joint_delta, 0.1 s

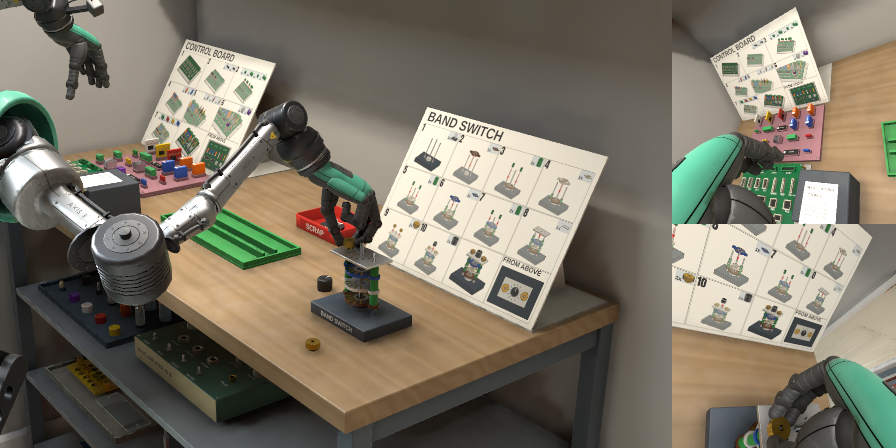R joints -45 56 79 111 49 -90 47, 284 -672 973, -1 0 -100, 38 -93 0, 13, tips 14 34 124, 24 60 125, 6 63 125, -10 42 56, -22 41 51. L joints 121 13 -81 90 -105 95 -105, 506 -67 1127, 0 0 -100, -100 0 0, 96, tips 15 12 123, 21 -106 124, 4 -106 125, -13 -107 122, -28 -104 102. Torso joints 210. Base. Camera -1091 -1107 1525, 89 30 -34, 32 -95 1

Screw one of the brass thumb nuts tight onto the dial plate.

R501498502498506506483487t499500500i500500499m500499500r500499500l501500500 B500500500
